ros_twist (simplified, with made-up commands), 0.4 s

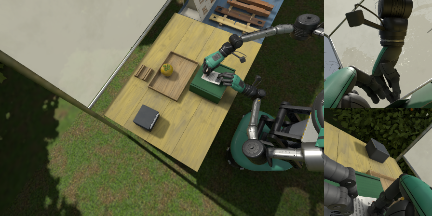R 629 -4 901, 13 22 -97, 49 83 26, 0, tips 14 42 122, 24 47 124, 5 49 124, -10 42 58, -22 41 53. L 550 -4 912, 90 6 -43, -43 -3 -90, 17, tips 15 -29 124, 23 -61 125, 7 -61 126, -10 -41 64, -22 -40 58. Base. Camera 520 545 1809, 25 -24 -94, -86 -50 -10

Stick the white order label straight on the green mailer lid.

right_twist: {linear: {x: 0.000, y: 0.000, z: -0.004}, angular: {x: 0.00, y: 0.00, z: 0.00}}
right_gripper: {position: 0.000}
right_thumb: {thumb_x: 0.000, thumb_y: -0.013, thumb_z: 0.007}
right_index: {index_x: 0.001, index_y: 0.007, index_z: 0.005}
right_middle: {middle_x: -0.001, middle_y: 0.008, middle_z: 0.004}
right_ring: {ring_x: 0.000, ring_y: 0.000, ring_z: 0.003}
right_little: {little_x: 0.002, little_y: -0.003, little_z: 0.003}
left_twist: {linear: {x: -0.018, y: 0.000, z: 0.000}, angular: {x: 0.00, y: 0.00, z: 0.00}}
left_gripper: {position: 0.019}
left_thumb: {thumb_x: 0.000, thumb_y: 0.000, thumb_z: 0.003}
left_index: {index_x: 0.000, index_y: 0.000, index_z: 0.000}
left_middle: {middle_x: 0.000, middle_y: 0.000, middle_z: 0.000}
left_ring: {ring_x: 0.000, ring_y: 0.002, ring_z: 0.002}
left_little: {little_x: 0.002, little_y: 0.003, little_z: 0.002}
cmd_vel: {linear: {x: 0.000, y: 0.000}, angular: {z: 0.000}}
